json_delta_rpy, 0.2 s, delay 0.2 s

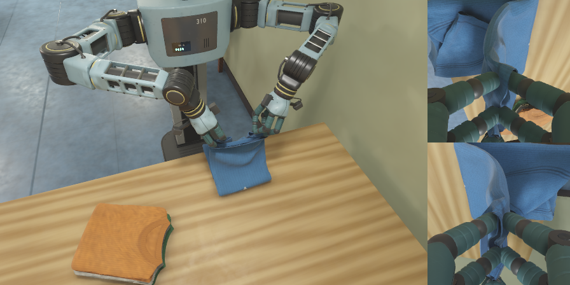R 503 -19 989, 15 42 -89, -99 -1 -17, 0, tips 18 -6 132, 19 10 131, -19 7 131, -19 -3 131. L 510 119 989, 15 -42 -89, 99 0 17, 0, tips 19 10 128, 19 -7 127, -19 -5 127, -19 5 127. Base. Camera 925 -170 1567, -57 19 -80, 30 96 1

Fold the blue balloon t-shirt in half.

{"right": {"position": {"x": 12.4, "y": 0.4, "z": 0.3}}, "left": {"position": {"x": 12.4, "y": -0.5, "z": 0.3}}, "base": {"forward": -12.1, "left": 0.0, "turn_left": 0.1}}
